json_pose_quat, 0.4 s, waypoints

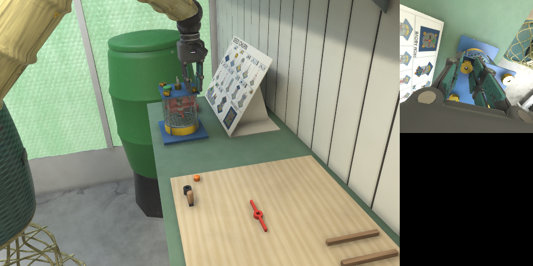R 742 80 191, 0 0 -100, -100 7 0, 23. Base. Camera 446 -900 555, 26 84 -47, 94 -33 -6
{"arm": {"position": [0.742, 0.080, 0.191], "rotation": [0.001, 0.681, -0.732, -0.001], "gripper": 0.023}, "base": [0.000, 0.000, 0.000]}

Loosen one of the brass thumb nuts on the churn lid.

{"arm": {"rotation": [-0.003, 0.932, -0.363, -0.002], "gripper": 0.013}}
